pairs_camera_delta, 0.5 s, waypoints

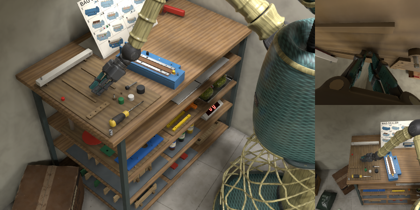R -275 -73 1836, -69 70 18, 46 62 -63, 18. Base. Camera 1276, 0 -71 -70

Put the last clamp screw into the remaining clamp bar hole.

position x=+0 y=+3 z=+3 rotation rx=+0.0 ry=+0.0 rz=+0.1 | base forward=+0 left=+0 turn_left=+0.0
